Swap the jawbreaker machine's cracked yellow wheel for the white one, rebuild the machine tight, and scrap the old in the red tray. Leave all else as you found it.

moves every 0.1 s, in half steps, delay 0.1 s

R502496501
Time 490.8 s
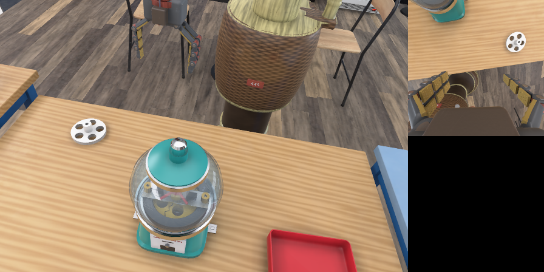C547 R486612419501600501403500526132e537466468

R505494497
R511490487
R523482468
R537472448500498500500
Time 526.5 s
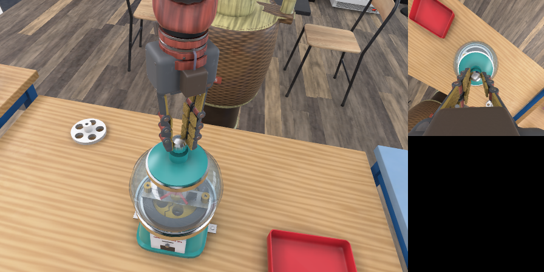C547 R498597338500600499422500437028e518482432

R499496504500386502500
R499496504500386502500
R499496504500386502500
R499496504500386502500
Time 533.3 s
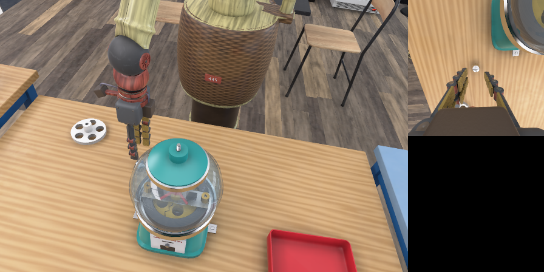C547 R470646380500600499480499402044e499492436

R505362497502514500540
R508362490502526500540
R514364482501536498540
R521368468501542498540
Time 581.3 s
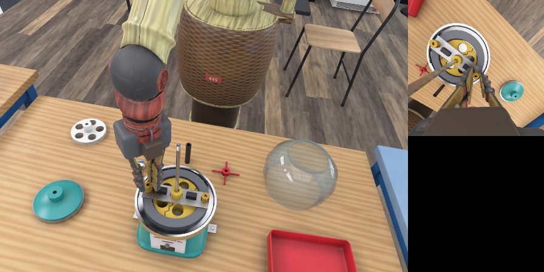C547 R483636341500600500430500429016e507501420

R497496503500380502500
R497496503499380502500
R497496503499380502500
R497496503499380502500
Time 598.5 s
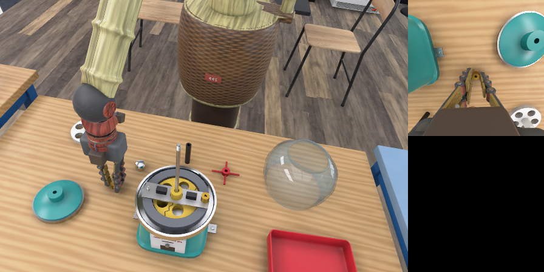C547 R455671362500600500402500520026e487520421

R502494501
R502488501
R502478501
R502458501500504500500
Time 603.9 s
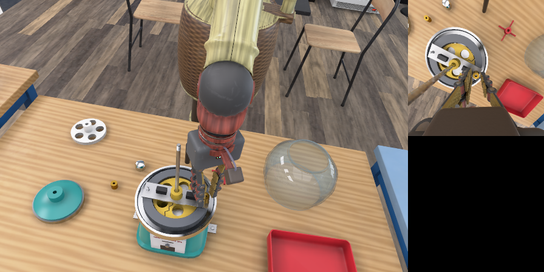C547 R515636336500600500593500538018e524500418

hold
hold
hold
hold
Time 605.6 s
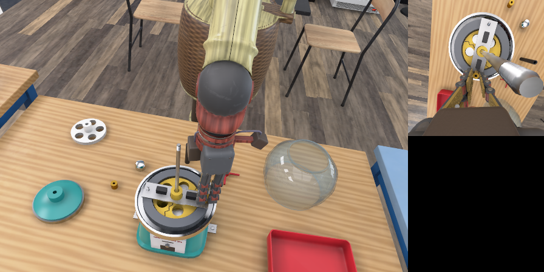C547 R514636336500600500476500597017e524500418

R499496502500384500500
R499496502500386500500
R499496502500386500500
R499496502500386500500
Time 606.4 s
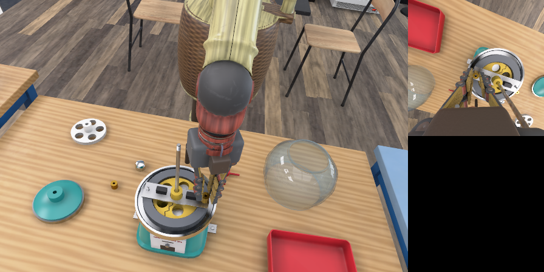C547 R514636336500600500410500457017e524500418

R499496502500386502500
R499496502500386502500
R499496502498386500500
R499496502498386500500
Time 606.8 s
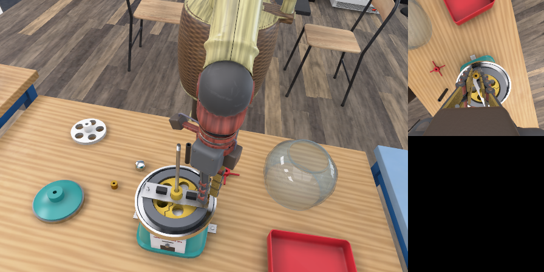C547 R515636336500600500471500404017e524500418

R499496502499386502500
R499496502499384502500
R499496502500384502500
R499496502500386502500
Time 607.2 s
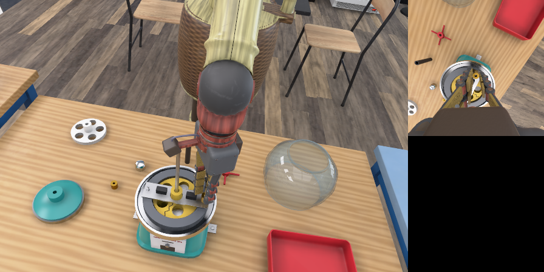C547 R515636336500600500542500409017e524500418

R499496502500394500500
R499496502500408500500
R499496502498436500500
R499496502498470500500
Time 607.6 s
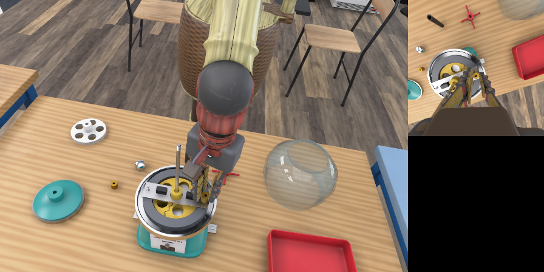C547 R515636336500600500591500459017e524500417

hold
hold
R499496502500500500510
R499496502500500500507
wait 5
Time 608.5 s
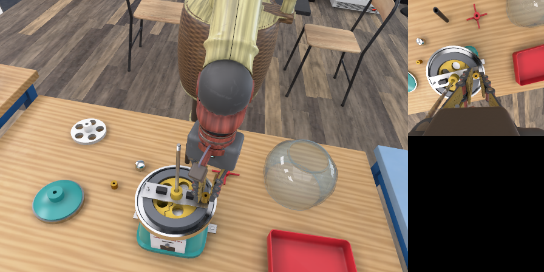C547 R515636336500600500594500466017e524500418

hold
hold
hold
R500496502500506500500
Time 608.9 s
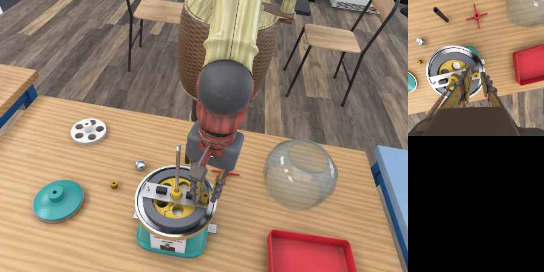C547 R515636336500600500594500466024e524500418

R500496502500532500500
R499496502500564500500
R499498502500594500500
R499498502500612500500
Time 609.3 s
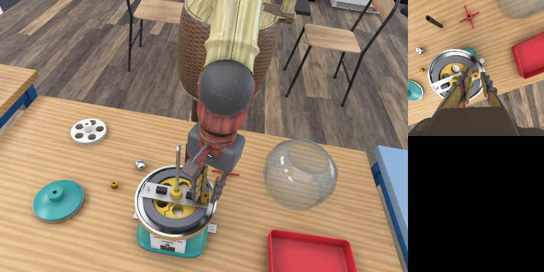C547 R515636336500600500579500438024e524500418

R499496502500618498500
R499496502500620498500
R497496503500620498500
R499496502500620500500
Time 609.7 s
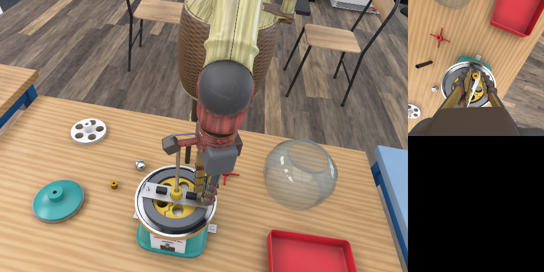C547 R515636336500600500516500401024e524500418

R499496502500620500500
R499498502500620500500
R499498504500620498500
R499496504500620498500
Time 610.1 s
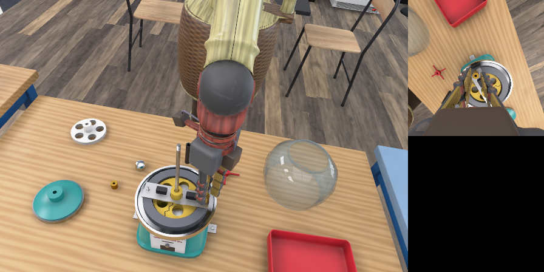C547 R514636336500600500434500425024e524500418

R497496505500620498500
R499496502500620498500
R499496502500620498500
R499496502500620500500
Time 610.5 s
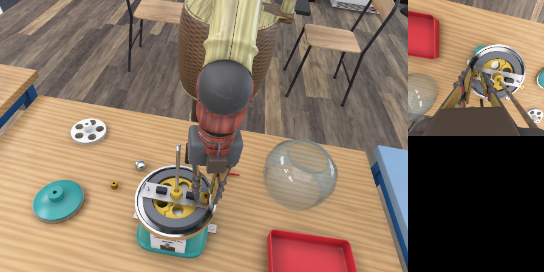C547 R514636336500600500401500513024e524500418

R499496504500620500500
R501496504500620498500
R499496502500620498500
R499496502500620498500
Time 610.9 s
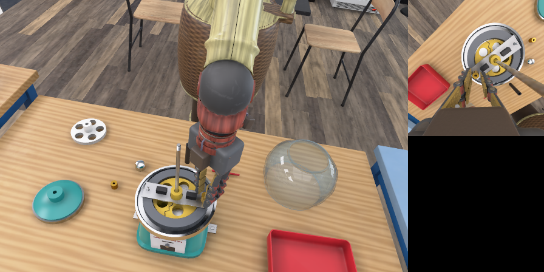C547 R515636336500600500446500584024e524500418

R499496502500620498500
R501496504500620498500
R499496502500618500500
R499496502500618500500
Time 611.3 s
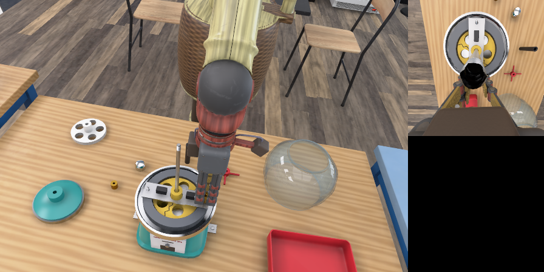C547 R515636336500600500530500595024e524500418

R500498502500620498500
R500498502500618498484
R499496502500604500500
R499496502500584500500
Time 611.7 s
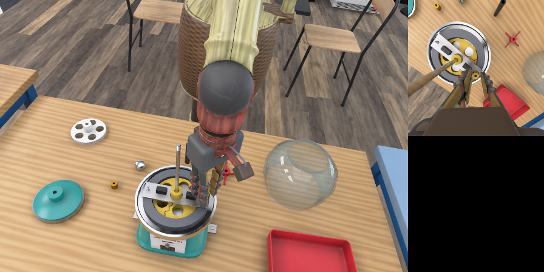C547 R515636336500600500587500549024e524500418

R500496502500550500500
R499496502500514500500
R499496502498470500500
R499496504498434500500
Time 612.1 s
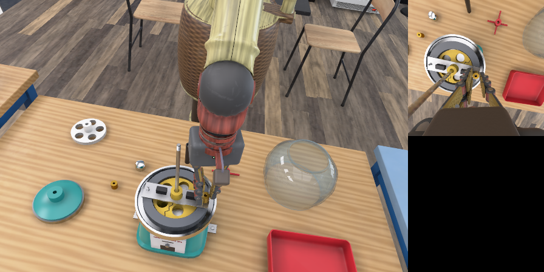C547 R515636336500600500599500514017e524500418

R499496504500406500500
R499496502500390500500
R499496504500382502500
R499496502500380502500
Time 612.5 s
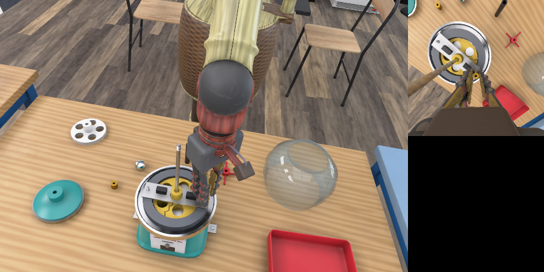C547 R514636336500600500566500575017e524500418

R499496504500380500500
R499496504500380500500
R499496504500380500500
R499496504500380500500
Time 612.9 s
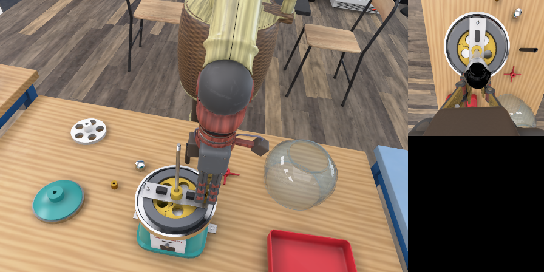C547 R514636336500600500485500599017e524500418

R499496504500380502500
R499496504500380502500
R499496504500380502500
R499496504500380500500
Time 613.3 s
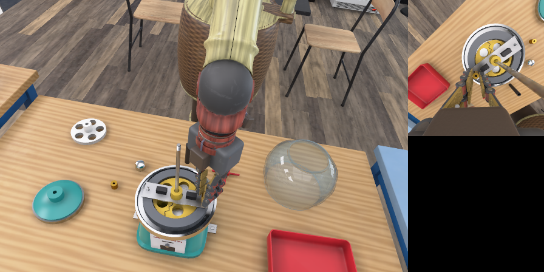C547 R514636336500600500421500561017e524500418

R499496504500380502500
R499496504500380502500
R499496504500380502500
R499496504500380502500
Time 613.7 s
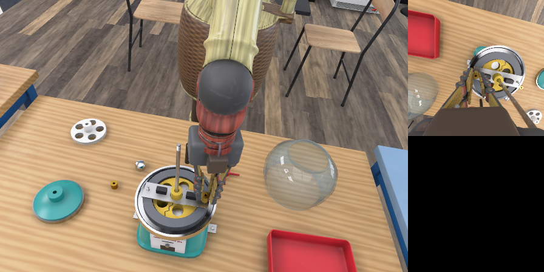C547 R514636336500600500405500468017e524500418

R499496504500380502500
R499496504500380502500
R499496504500380502500
R499496504499380502500
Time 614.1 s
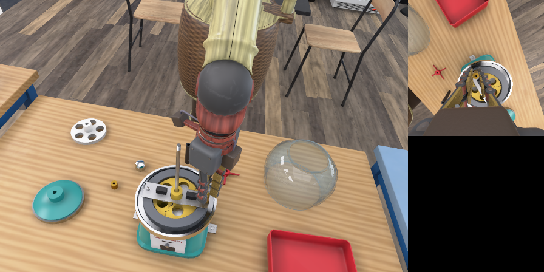C547 R515636336500600500453500411017e524500418

R499496504499380502500
R499496504500380502500
R499496504500380500500
R499496504500382500500
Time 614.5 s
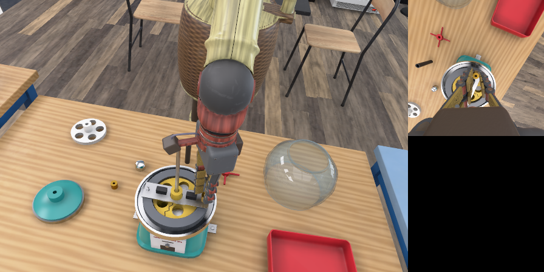C547 R515636336500600500538500407017e524500418

R499496504500394502500
R499496502500414502510
R499496502500450500507
hold
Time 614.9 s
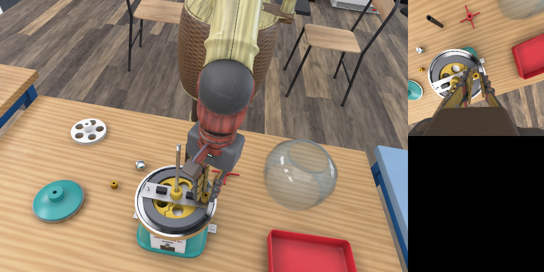C547 R515636336500600500593500463017e524500418

hold
hold
R499496502
hold
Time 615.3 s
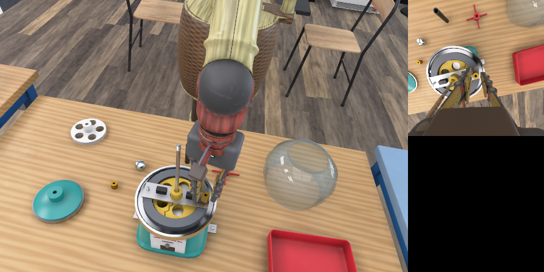C547 R515635336500600500594500466024e524500418

hold
R499496502500532500500
R499496502500568500500
R499496502500596500500
R499498502500610500500
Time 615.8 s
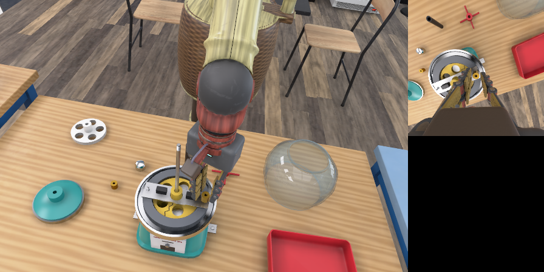C547 R515635336500600500579500438024e524500418

R499498502500618500500
R499496502500620498500
R499496502500620498500
R499496502500620500500
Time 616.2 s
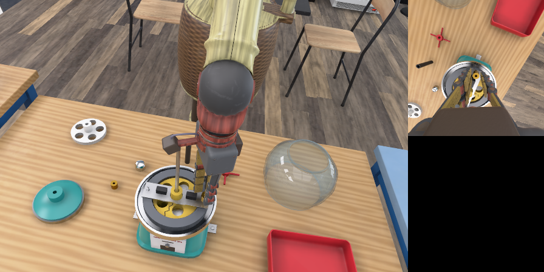C547 R514636336500600500505500400024e524500418

R499498502500620500500
R499496502500620500500
R499496504500620498500
R499496502500620498500
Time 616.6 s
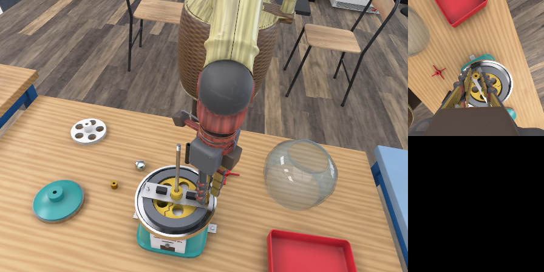C547 R514636336500600500427500432024e524500418

R497498503500620498500
R499496502500620500500
R499496504500620500500
R501496504500620498500
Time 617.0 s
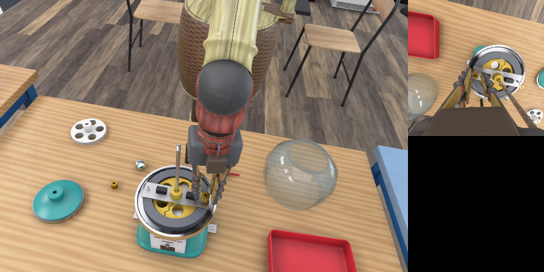C547 R514636336500600500401500513024e524500418

R499498504500620498500
R499496502500620498500
R499496502500620498500
R499496502500620500500
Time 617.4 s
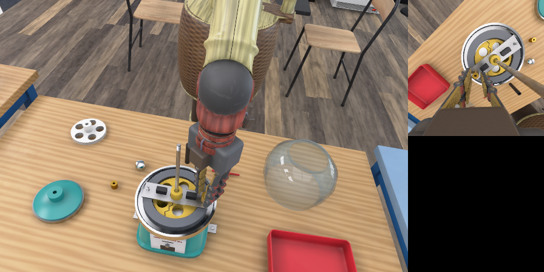C547 R514636336500600500446500584024e524500418

R499498502500620500500
R500496502500620498500
R500496502500620498500
R499496504500620498500
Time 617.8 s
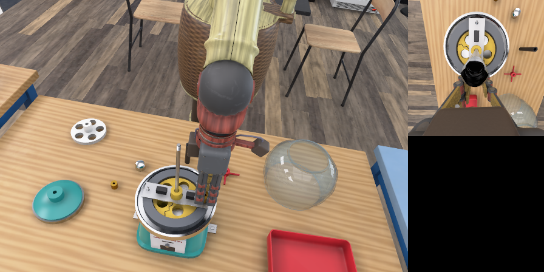C547 R515636336500600500530500595024e524500418

R499498502500620500500
R499498502500616500484
R500496502500604500500
R500496502500584498500
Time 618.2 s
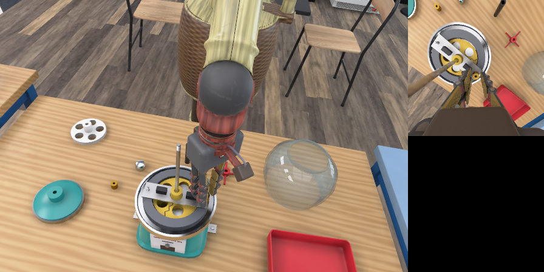C547 R514636336500600500592500540024e524500418

R499496502498550499500
R499496502498514500500
R499496502500470500500
R499496502500434500500
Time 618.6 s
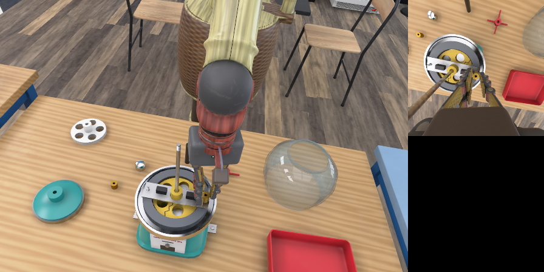C547 R515636336500600500599500514018e524500418

R499496502500406500500
R499496502500388502500
R499496502499380502500
R499496504498380500500
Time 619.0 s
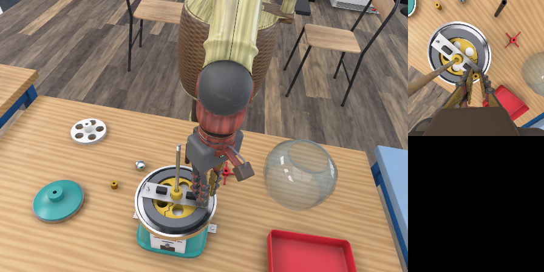C547 R514636336500600500566500575017e524500418

R499496504500380500500
R499496504500380500500
R499496504500380500500
R499496504500380502500
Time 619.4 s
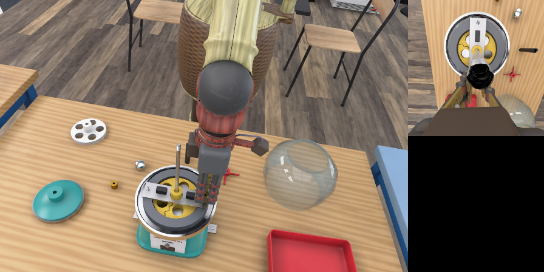C547 R514636336500600500496500600016e524500418

R499496504499380502500
R499496504500380500500
R499496504500380500500
R499496504500380502500
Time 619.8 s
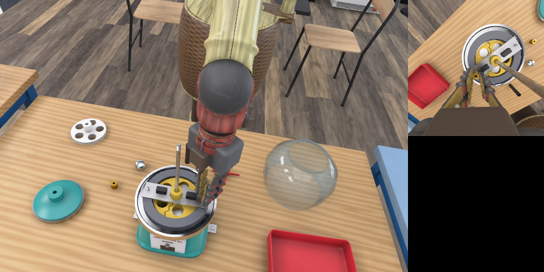C547 R514636336500600500415500552016e524500418

R499496504500380502500
R499496504500380502500
R499496504500380502500
R499496504500380502500
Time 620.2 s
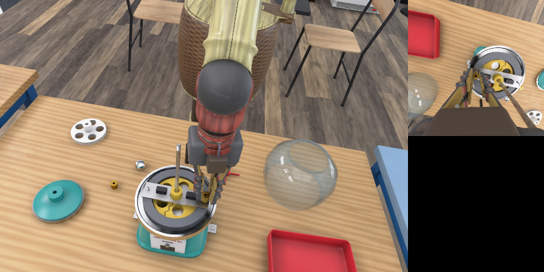C547 R514636336500600499405500468016e524500418

R499496504500380502500
R499496504500380502500
R499496504500380502500
R499496504499380502500
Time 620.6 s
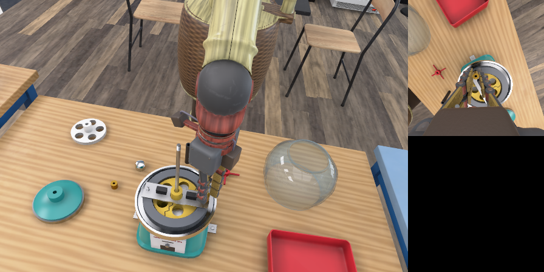C547 R515636336501600500454500411016e524500418

R499496504499380502500
R499496504500380502500
R499496504500380502500
R499496504500382502500
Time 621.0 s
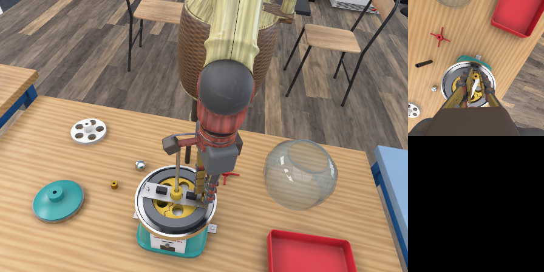C547 R515636336500600500538500408016e524500418

R499496504500396502500
R499496504500416500510
R499496502500450500508
hold
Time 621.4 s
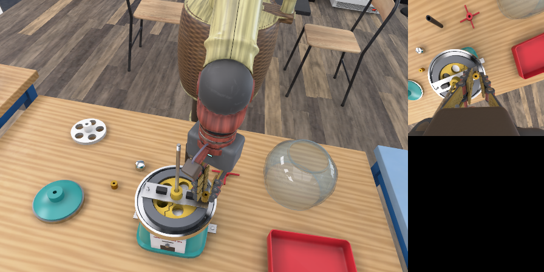C547 R515636336501600500593499463016e524500418

hold
hold
R499496502
hold
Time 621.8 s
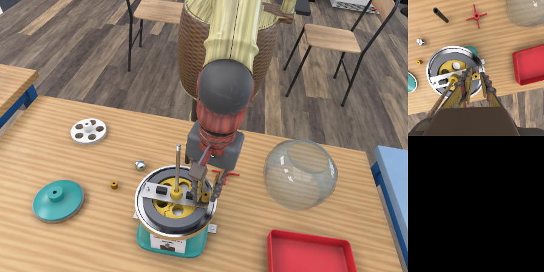C547 R515636336500600500594500466024e524500418

hold
R499496502500532500500
R499496502500568500500
R499496502500596500500
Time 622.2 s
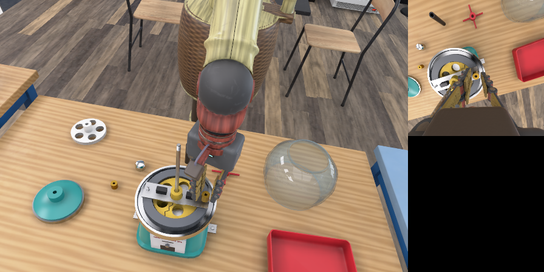C547 R515636336500600500588500452024e524500418

R499498502500610500500
R499498502500618498500
R499498502500620498500
R499496502500620500500
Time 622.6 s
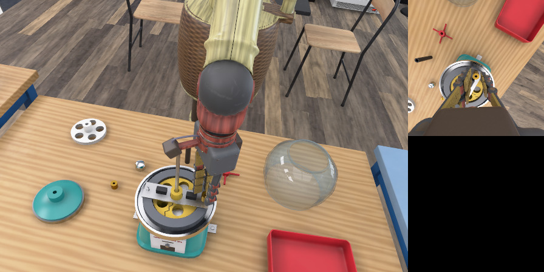C547 R515636336500600500526500403024e524500418

R499496502500618500500
R499496502500620498500
R497498503500618498483
R497498503500604500500
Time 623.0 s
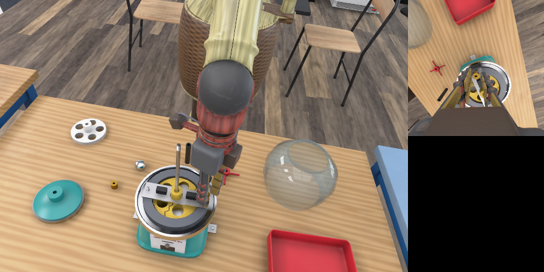C547 R514636336500600500443500418024e524500418

R499498502500584500500
R501496504500550500500
R499496504500514500500
R499496502500474500500
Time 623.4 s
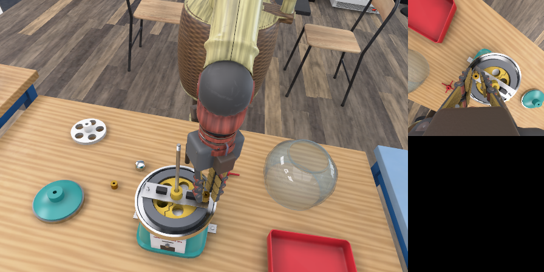C547 R514636336500600500411500455018e524500418

R499496502500444500500
R499496502500418500500
R499496502500402500500
R499496502500394500500
